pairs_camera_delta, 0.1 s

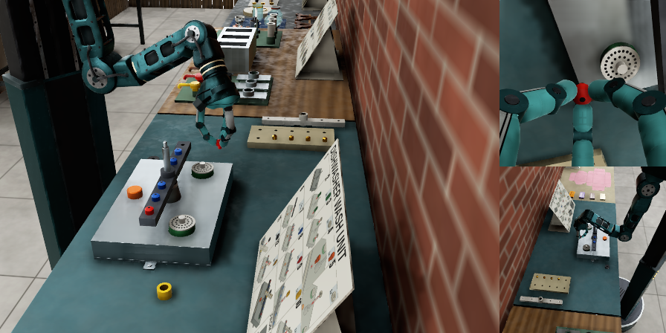R -72 -67 1232, 0 87 49, -59 -39 70, 13, tips 0 -15 153, 13 7 153, -12 7 152. Base. Camera 1504, 0 -87 -49

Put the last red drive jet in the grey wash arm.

position x=-3 y=-2 z=+2 rotation rx=+0.0 ry=+0.4 rz=+0.2 grip=-13 thumb thumb_x=+0 thumb_y=+9 thumb_z=-4 index index_x=-12 index_y=-9 index_z=-7 middle middle_x=+9 middle_y=-5 middle_z=-5 | base forward=+0 left=+0 turn_left=+0.0
